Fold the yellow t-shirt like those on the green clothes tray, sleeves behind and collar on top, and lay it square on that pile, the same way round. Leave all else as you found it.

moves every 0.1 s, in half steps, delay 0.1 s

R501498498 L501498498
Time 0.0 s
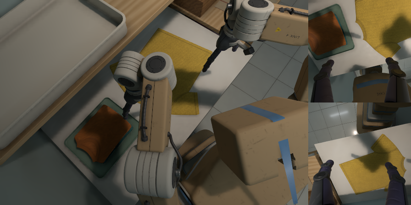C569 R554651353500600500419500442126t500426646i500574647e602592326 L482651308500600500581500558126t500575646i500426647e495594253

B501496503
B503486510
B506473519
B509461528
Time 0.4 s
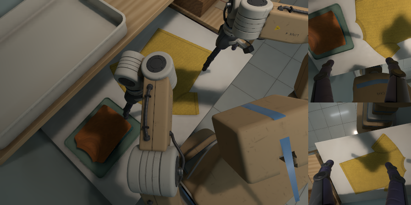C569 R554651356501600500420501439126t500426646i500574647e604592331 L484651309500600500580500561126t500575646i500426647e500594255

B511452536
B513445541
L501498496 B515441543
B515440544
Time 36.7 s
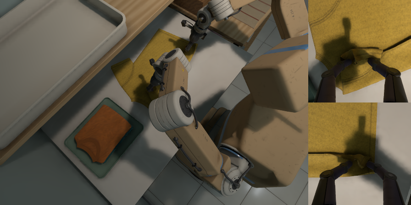C569 R534700406481597512553500585035t500474646i500525647e600615406 L491700350482598511585510552040t500528646i500472647e506612288

R493498504503500505500 L493498509505500505500
R493498504503500505500 L493498510505500505500
R493498504503500505500 L495498511503500505500
R493498504503500505500 L495498511503500505500
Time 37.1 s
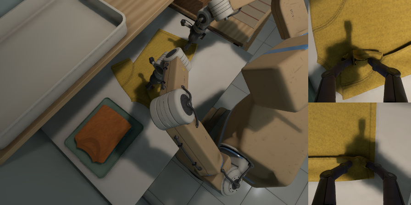C569 R532700407478597513553500585035t500474646i500525647e600616406 L490700352479597513584511553040t500528646i500472647e507612289

R493498504503500505500 L493498509503500505500
R493498504503500505500 L493498509505500505500
R493498504503500503500 L493498510505500505500
R493498504505500505500 L495498511503500505500
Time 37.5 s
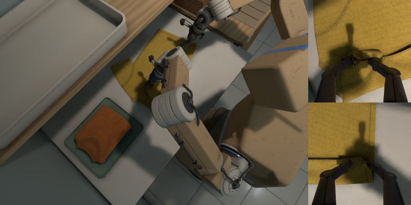C569 R530700408475596515553500585035t500474646i500525647e600616407 L488700355475595516584513553040t500528646i500472647e508613291

R493498504 L493498510503500505500
R493498504503500505500 L495498511502500507500
R493498504503500505500 L495498511504500507500
R493498504503500505500 L493498509505500505500
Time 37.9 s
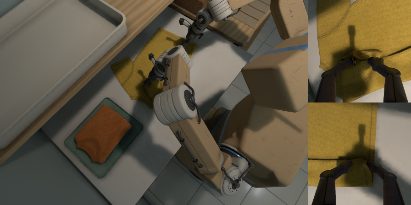C569 R528700410471594517553500585035t500474646i500525647e600617407 L487700358471594517583516553040t500528646i500472647e509614293

R493498504505500505500 L493498509505500505500
R493498504505500505500 L493496510503500505500
R493492502504500507500 L493492510505498505500
R491486504506500510500 L495488509508496509500e496506505
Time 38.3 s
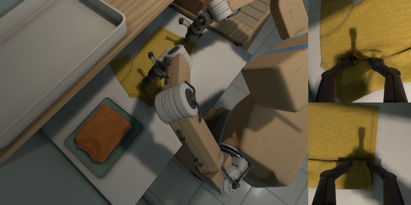C569 R526700411467592520553500585035t500474646i500525647e600617408 L485700360467592520582518554040t500528646i500472647e510615294

R491482504506500510500 L495484509507496510500
R493484504506500508500 L496484507508496509500
R496490501505500505500 L497490503
hold
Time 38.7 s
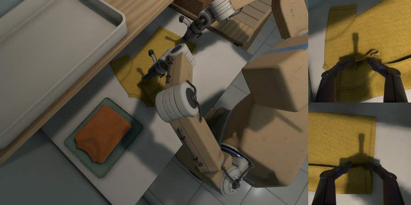C569 R524698412462589524553500585035t500474646i500525647e601616408 L484697363462589524580519557040t500528646i500472647e510614294

R501496498
hold
L501496498t500495500i500505500
L501492496500498500500
L501490496501496498500t500495500i500505500
L504488495502494494500t500495500i500505500
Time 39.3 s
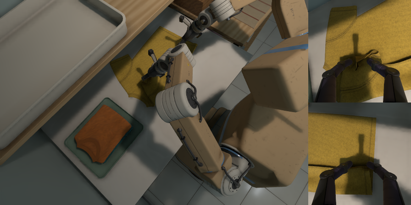C569 R524697412462589524553500585035t500474646i500525647e601616408 L483697362461589523579519558032t500524646i500476647e510614294

L504486493502492492500t500495500i500505500
L507486490502490492500t500496499i500506498
L510488486502490492500t500487496i500519493
L513492483502490492500t500495499i500507498
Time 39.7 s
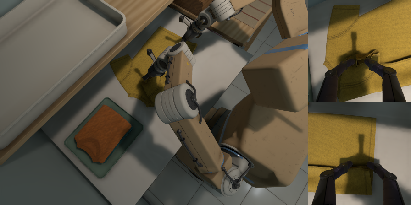C569 R524697412462589524553500585035t500474646i500525647e601616408 L485695361465591522576514563021t500519646i500482646e509613292

L514496481503488490500t500490497i500513496
L514502481501488490500t500506502i500491504
L513506483501488490500
L511508484503488490500
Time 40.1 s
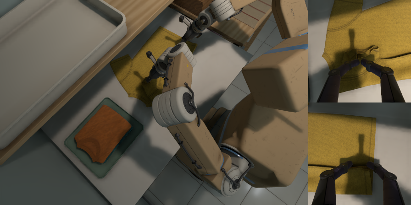C569 R524697412462589524553500585035t500474646i500525647e601616408 L487695358469593521571508570007t500513644i500490644e507613290

L508512488503490490500
L505514491502490492500
L502516492502492492500
L499514496502494494500
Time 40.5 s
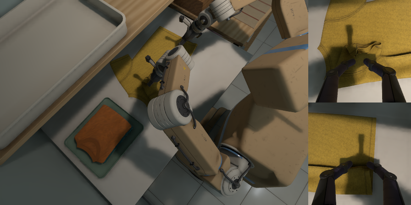C569 R524697412462589524553500585035t500474646i500525647e601616408 L489698356474594520566502575019t500518646i500482647e504614289

L498510499501494496500
L493504502
L488500507503500503500
L487498509505500505500
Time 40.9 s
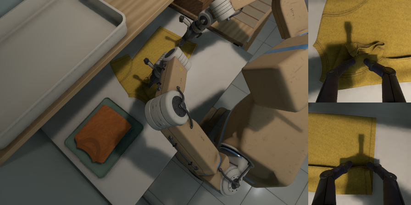C569 R524697412462589524553500585035t500474646i500525647e601616408 L488700356475595520563500577019t500518646i500482647e503616290

L487496509505500505500
L487496509505500505500
L487498511505500505500
L485498510503500505500
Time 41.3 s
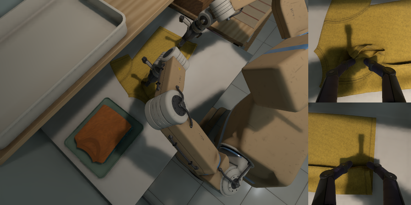C569 R524697412462589524553500585035t500474646i500525647e601616408 L485700358472593523563500577019t500518646i500482647e503617290

L485498508503500505500
L487498509505500505500
L487498509505500504500
L485498508505500504500
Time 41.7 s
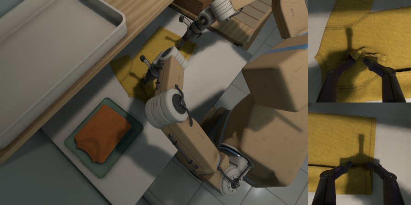C569 R524697412462589524553500585035t500474646i500525647e601616408 L481700362468591525563501577019t500518646i500482647e503618292

L485498508505500505500
L487498509505500505500
L487498509505500505500
L485496508505500505500
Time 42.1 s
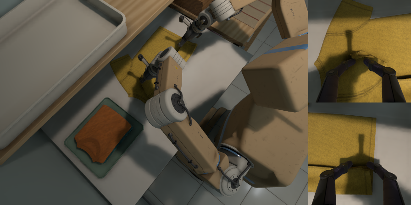C569 R524697412462589524553500585035t500474646i500525647e601616408 L478700364466590528563500577019t500518646i500482647e503619292

L485496508503500505500
L487498509503500505500
L487500511505500505500
L487498511505500505500
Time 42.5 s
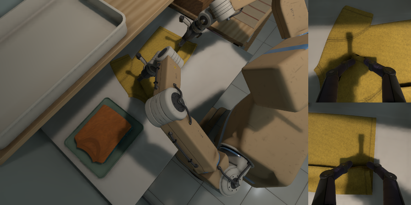C569 R524697412462589524553500585035t500474646i500525647e601616408 L474700367462588530563501577019t500518646i500482647e503620293

L487498509505500504500
L485498508505500504500
L485496508505500505500t500507500i500494500
L488492507505500505500t500508500i500493500
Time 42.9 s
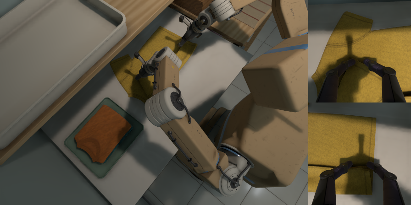C569 R524697412462589524553500585035t500474646i500525647e601616408 L471700369460586533563500577019t500518646i500482647e502621294

L490486506503500505500
L488484505505500505500
L488484505505500505500
L488484505505500505500
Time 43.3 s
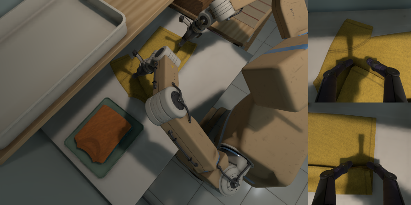C569 R524697412462589524553500585035t500474646i500525647e601616408 L468698371456583536563500577034t500526646i500476647e503621294

L490484506
L495490503501500502500
hold
hold
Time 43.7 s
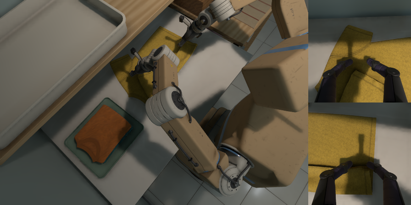C569 R524697412462589524553500585035t500474646i500525647e601616408 L466696373454581537563500577034t500526646i500475647e503621295

R498496501504500507500 L496498499505508504500
R492498506509500513500 L489498503509516507500
R488498511510500515500 L484498506509520507500
R486498513508502515500 L481500507509520507500e463522477
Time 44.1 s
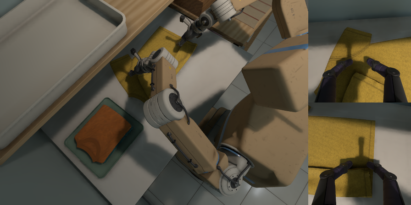C569 R523697414457586527553500585035t500474646i500525647e602617409 L465696374455578543569500572034t500526646i500475647e500621291

R481498515508502515500 L476500510509520507500e459530476
R478498519510500515500 L474500511509518507500e462534479
R476498520509500513500 L471500515509516507500
R475496522509502513500 L471498515509516505500
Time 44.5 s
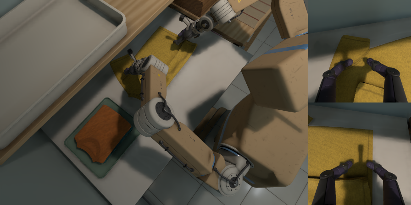C569 R518697418448579533554500584035t500474646i500525647e601619410 L459696377458573554578499562034t500526646i500475647e492627287

R472496525509502513500e488526513 L471500515509516505500
R470500525507500512500 L470500517509516505500e475536493
R470500525507500512500 L472500517507514506500e480538498
R468500524507500510500 L471502515505512505500
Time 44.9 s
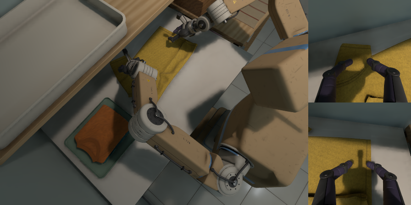C569 R511697424442572538554500584035t500474646i500525647e599624412 L453697381462569562585499553034t500526646i500475647e488632284

R469498522506500508500 L473500515505510504500
R469498522504500507500 L473500515505510504500
R471500523504500507500 L475500514505508504500
R471500523504500507500 L478500512504506501500
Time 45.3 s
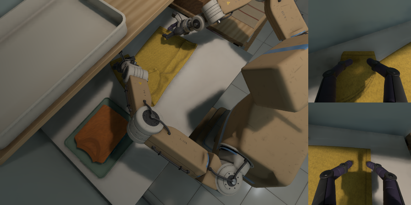C569 R504698429438567540554500584035t500474646i500525647e596627413 L446698385465566567589500546034t500526646i500475647e487637286

R472500519 L480500511504504501500
R474498518501500502500 L483500510
R477498514501500502500 L485500508501502502500
R480498513 L488498507
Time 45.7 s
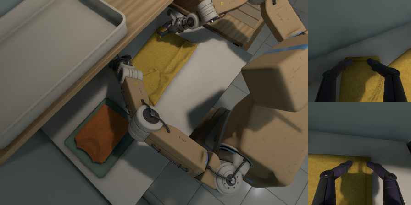C569 R497698434436565541555500584035t500474646i500525647e593630412 L442698388467564569590500544034t500526646i500475647e487640288

R483500510 L490500506
R488500507 L493500504
R495498503
R500496500
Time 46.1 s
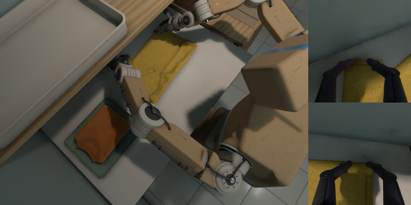C569 R494699437436565541554500584035t500474646i500525647e591632411 L439699390467564569590500543034t500526646i500475647e488642290

hold
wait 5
R502498499 L505498497
R502502499 L505502497
R502506499e495514503 L505504497501500498500
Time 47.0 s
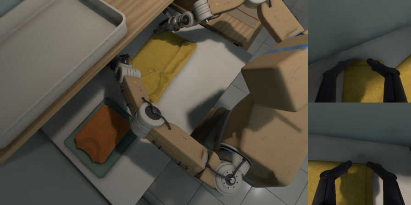C569 R494699437436564542554500584035t500474646i500525647e591632411 L440699390467564569590500543034t500526646i500475647e488642290

R505508497502502501500e496522507 L505506497
R505506497 L505508497
R504506499 L505508495
R504504499 L505504495498498499500
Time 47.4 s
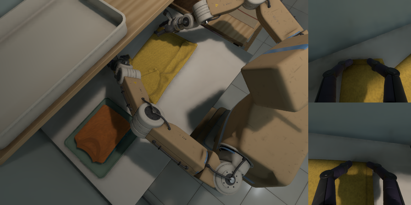C569 R494701437436564543555500583035t500474646i500525647e591635412 L440701390467564570590500543034t500526646i500475647e487643290

L505500497
R502498499 L504498499500500500500
hold
hold
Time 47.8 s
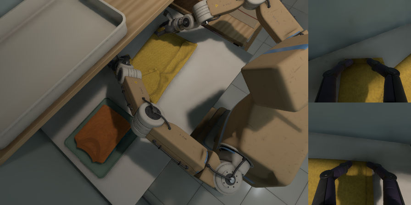C569 R494702437436564543555500583035t500474646i500525647e591635413 L441702390467565569590500543034t500526646i500475647e488644291

hold
R502500499
R502502499
R501504498
R501504498
R502504499
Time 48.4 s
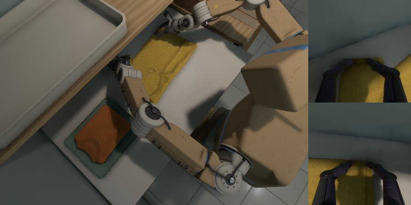C569 R494703437436564543555500583035t500474646i500525646e591636413 L441702390467565569590500543034t500526646i500475647e488644291

R502506499
hold
Rt500501500
hold
R502504499
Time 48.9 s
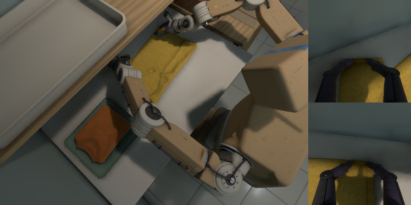C569 R494703437435563543555500583034t500475646i500525646e591636413 L441702390467565569590500543034t500526646i500475647e488644291

Rt500506498i500491498
R503504497t500513496i500481494
Rt500522492i500469487
R503502497t500526489i500465482
Rt500517493i500478489
